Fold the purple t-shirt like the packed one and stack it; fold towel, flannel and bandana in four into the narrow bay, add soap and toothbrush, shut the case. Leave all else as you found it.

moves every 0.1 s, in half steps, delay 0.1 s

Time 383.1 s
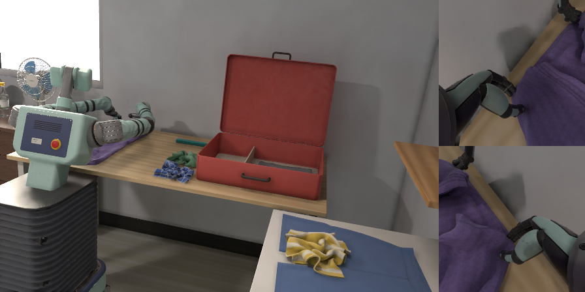C518 R399687858501600505512495599025t513521604i518558605m503560605e415649760 L351688873502600505461505408026t513479604i518441605m503441605e293647793

Rt501517495i500489497m501493498 L500500497t501484495i499511497m500507498
R498500499t500508499i500494499 Lt501493498i500506499m500504500
Rt500501501i500498500m500498501 L498498496t500501501i500501501
R500500497t500498501i500499500 Lt499505502i500498501m500500501
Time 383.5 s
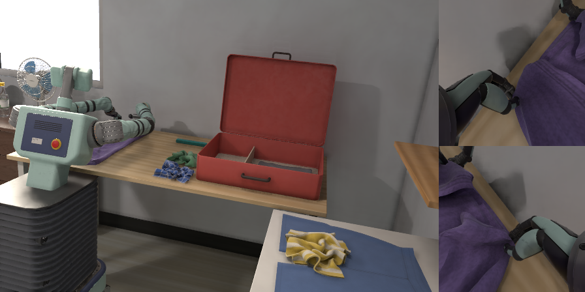C518 R399688858501600505512495599006t514533601i517550604m504554603e415649760 L352688873502600505461505408003t514465600i517451603m503448603e293647793

R500502497t500497501m500499501 Lt499506502i500498501m500500501
R500504497t499496502i500500501 L498502496t499505502
Rt499496502i500501501 Lt500504502i500497501
Rt499495502i500502501 Lt500504502
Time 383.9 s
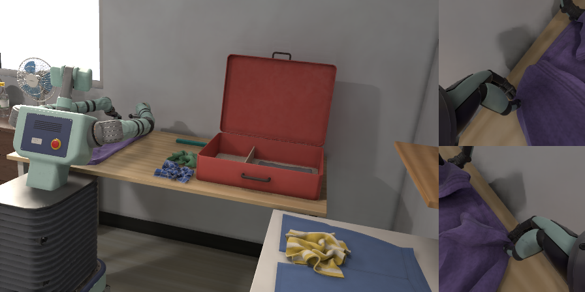C518 R399688859501600506512494599007t513532602i517550604m504553604e414649761 L352688873502600505462505408009t513471603i517451603m503448604e294647793

Lt500503501m500499501
Rt499493502i500503501m500501501 Lt500504501i500496502m500498501
Rt499492502i500505501m500502501 Lt500506501i500495502m500497501
Rt499491502m500502501 L497502497i500495501m500496500
Rt499490502i501505501m500502500 Lt500506501i500494501
Rt499489502i501504501m500502500 L500502497t500505501m500497501
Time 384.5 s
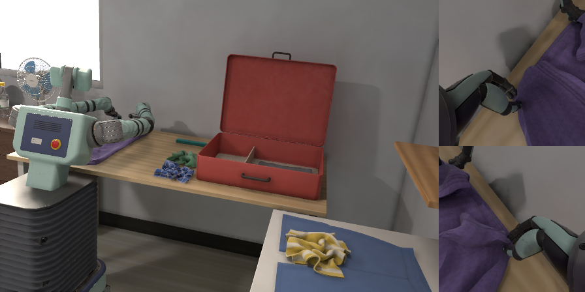C518 R399688858501600506512494599011t513530603i517553605m504555605e414649761 L352688873502600505462506408014t513474604i517448605m503446605e294647793

Rt500489502i501504501 Lt500506501i501495501
R500504497t500488501i500504500 L498502496i501495501m500498501
Rt500497501i500499500 Lt500499500i500499500m500501500
R500504500t500504499i500495499m500498499 L498502496t500492498i500505499m500503499
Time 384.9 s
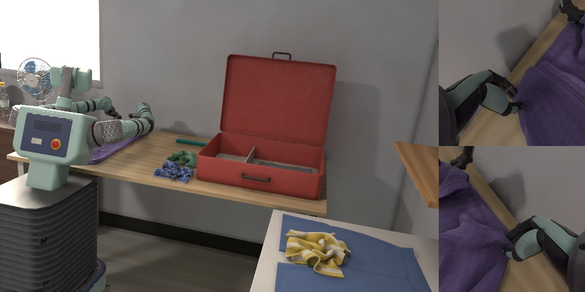C518 R399688859501600506512494599017t513526604i518556605m504556605e414649761 L352688874502600505462505408019t513476604i518444605m503444605e294646793

Rt501512498i499491498m500495499 L500502497t501485496i499509498m500505498
Rt502520494i499487496m500493498 Lt502483494i499511497m500506498
Rt503523490i499485494m500492497 Lt503480491i499514494m500507497
Lt502486494i500511496
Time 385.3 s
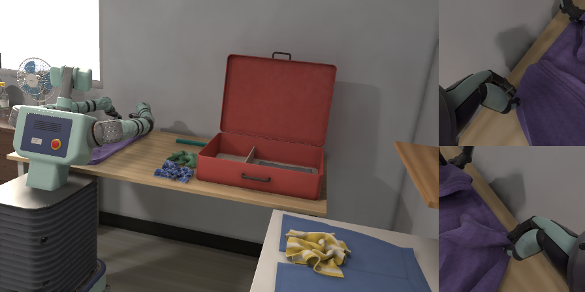C518 R399688859501600505512495599006t513533602i517549604m504553604e413649761 L352688874502600505461505408002t514464601i517451604m503449604e295646792

R500502497t503520490i500486494m500493497 L497500497t502485492i500512495m500505498
R501502498t503520490i500485494 L497502497t502484492i500513495
Rm500493498 Lt502483492i499514495m501505499
R498504499t502519491 Lt502484493
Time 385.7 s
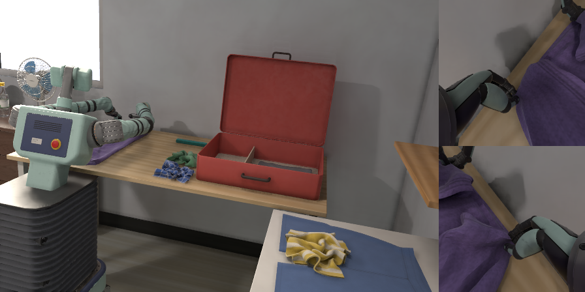C518 R399688859501600506512494599003t513535602i519549604m504551603e413649761 L352688874502600505462505408000t514462601i517452603m503452603e295646792

Rt502518492i497487495 Lt501485493i500513495
Rt502516494i497489496m500494498 Lt501488495i501511496m500504499
Rt502521490i497485494m500492497 L497504497t501485493i500513495m500505498
R501506498t503522489i499484493 Lt501485493
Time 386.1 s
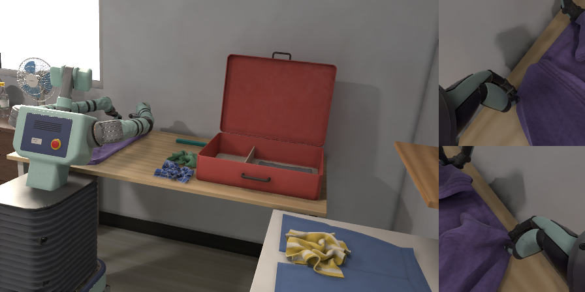C518 R399688859501600506511494599003t513534602i518548604m503550604e413649761 L352688874502600505462506408000t514463601i518452604m504452604e296646792

Rt504523489i500483493m501492497 L500504497t502481490i498515493m500507497
R501504498i499483492 L498504499t502480490i499516493
R500504500t503523488i495485493m501491496
Rt502524488i492487494m500490496 L497502497i502516493
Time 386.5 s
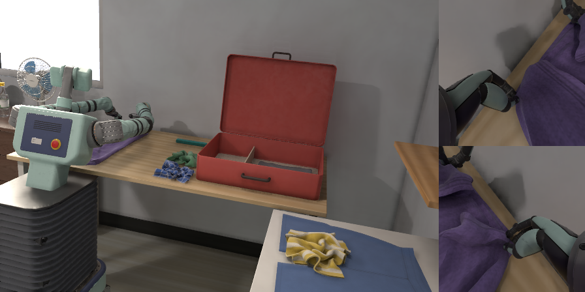C518 R400688859501600506512494599002t514534603i525545604m503551605e413649761 L352688874502600505461506408000t513463602i515453604m503453603e297646792

Lt502480489i500517492m500507497
Ri494485493
Rt504524488i497483492m501490496 Lt501479489
Li495514493
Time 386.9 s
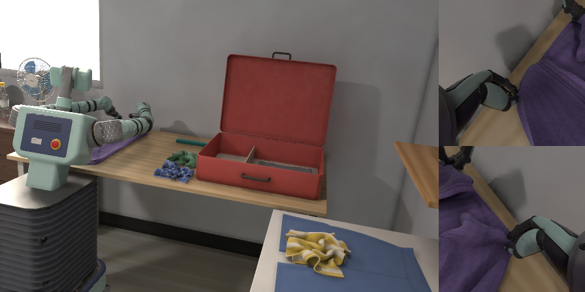C518 R399688860501600505512494599002t512534603i520546605m502550605e412649761 L352688875502600505462506408000t515462602i521455604m503455603e297646792

Rt503525487i494485493 Li494513494
R500506497i496484492 Lm501503499
Lm501504499
R501504496i500483492 L497500495t505486492i497514493
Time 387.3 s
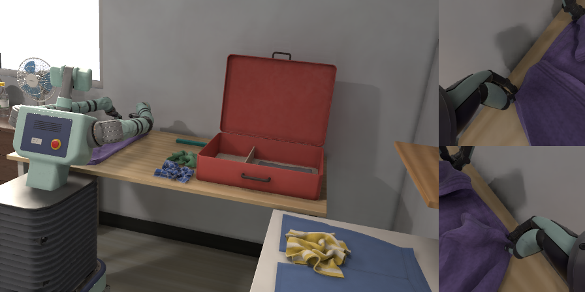C518 R399688860501600506511494599001t511534603i517547605m503550605e412649761 L352688875502600505462505408000t511455599i519456603m503456602e297646792

R498498490 L493492489
R496488483498500499500 L491482482
R497478479 L491476477
R495472478 L492470475500500500500i496515493
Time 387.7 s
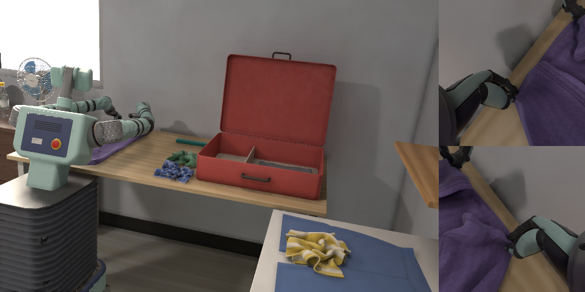C518 R399687859502600505512495599001t510534603i516547605m503550605e415649761 L352687873501600505462505408000t512454599i520456604m504456603e293646793

R496472476 L491470477
R494474476 L491472477499500502500m500506497
R491468470 L490470468t504486492i498516492
R488462459 L488462459
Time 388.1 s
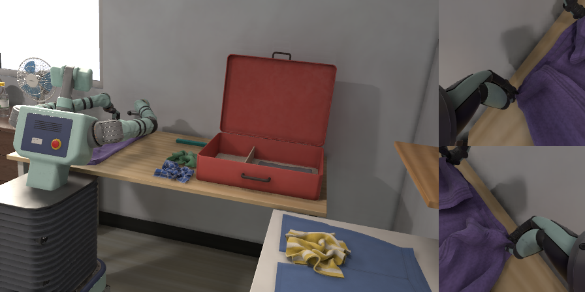C518 R398682854502600505512494599001t510534603i515546604m503550605e420648759 L350681869501600505462505408000t511454599i518456605m503456603e286645795

R484458453 L484456453
R484456450 L484454450
R486456452 L486456452
R486456454 L486456454
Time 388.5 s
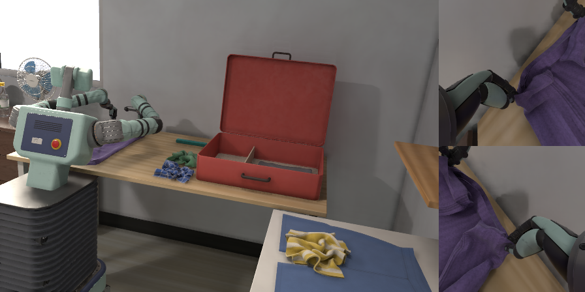C518 R395673845502600506512494599001t510534603i515546604m503550605e427646755 L347672860501600506462506408000t510453598i517455605m502456603e276643796

R486456454 L486456454
R484456453 L486456452e474476500
R484454453 L486454452
R486454452 L484456453
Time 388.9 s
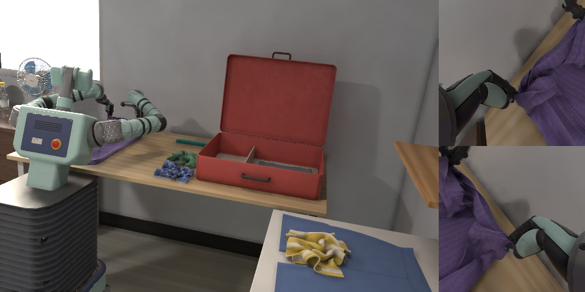C518 R392664835502600506512494599001t510534603i515546604m503550605e432642752 L344663850501600506462506408000t510453598i517455605m502456603e268639795

R486456452 L486454454
R485458456 L487456456
R490470471 L491470470
hold
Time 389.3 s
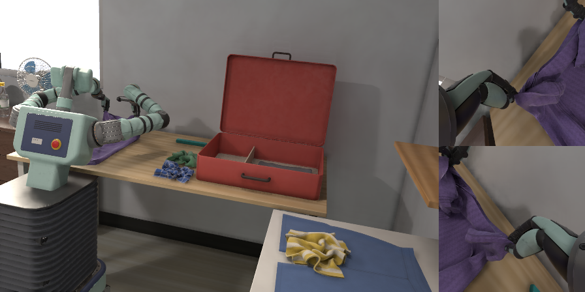C518 R389655825502600506512494599001t510534603i515546604m503550605e436636749 L341654840501600506462506408000t510453598i517455605m502456603e263633795

hold
hold
hold
hold
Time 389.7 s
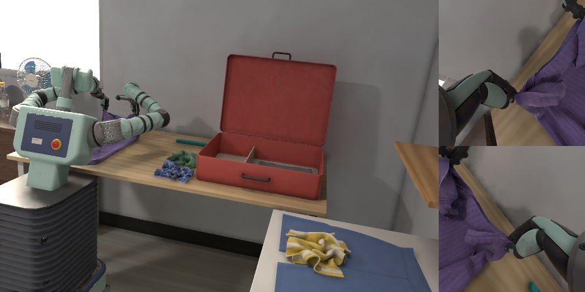C518 R389654824502600505512495599001t510534603i515546604m503550605e436635749 L341653839501600505462505408000t510453598i517455605m502456603e262632795

hold
R500494497 L501496498
hold
hold
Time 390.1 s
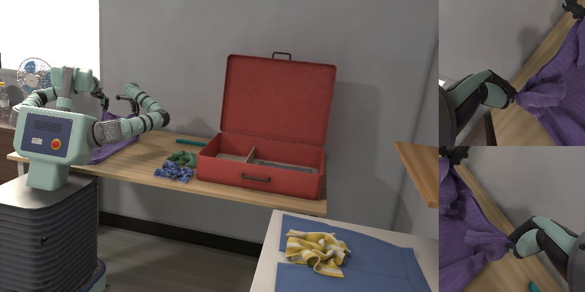C518 R389654824502600505511495599001t510534603i515546604m503550605e436635749 L341653839501600505461505408000t510453598i517455605m502456603e263632795

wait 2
B499500500
B492500500
B481501500
B470501500
